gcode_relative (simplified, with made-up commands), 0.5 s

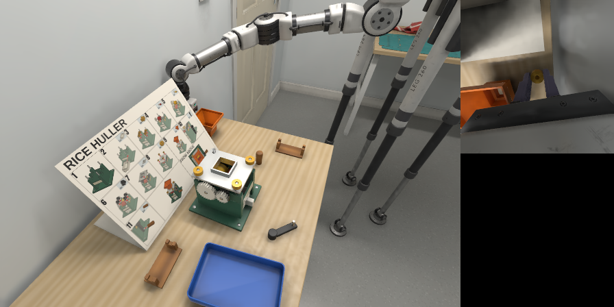R 920 -55 32, 5 9 -99, 85 -53 0, 25. Base. Camera 897 734 614, -14 -71 -69, -97 22 -2

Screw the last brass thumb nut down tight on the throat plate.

G91 G1 X-25.4 Y1.6 Z84.9 A0.3 B0.1 C12.1 S0.1
